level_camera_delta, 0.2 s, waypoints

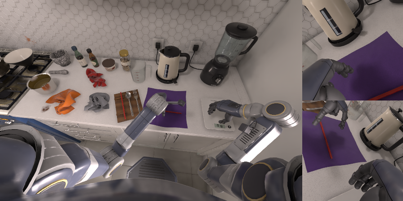R 325 530 241, 0 100 0, -57 0 82, 45, tips 15 17 124, 21 77 125, 4 77 125, -12 78 122, -28 80 109. L 73 596 343, 14 99 -1, -6 -1 -100, 96, tips 15 11 123, 24 -105 125, 6 -105 125, -10 -40 66, -21 -39 59. Base. Head 6 57. Camera 1095, 0 84 54, 100 0 0

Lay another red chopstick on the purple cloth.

R500500500500500500499t500500500i500500500m500500500r500501500l500501500 L487499502501507501494t500491502i500505501m500502500r500500499l500500500 B500500500
